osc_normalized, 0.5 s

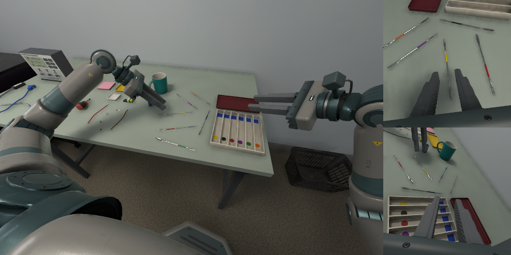R 562 -18 172, 40 79 -47, 90 -25 35, 30. L 548 352 67, 33 -55 -77, -86 -51 0, 32. Camera 128 33 461, 63 26 -73, 39 -92 0

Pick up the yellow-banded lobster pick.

[-0.005, -0.002, 0.006, 0.000, 0.000, -0.001, 0.54, -0.005, -0.003, 0.000, 0.000, 0.000, -0.001, 0.51]
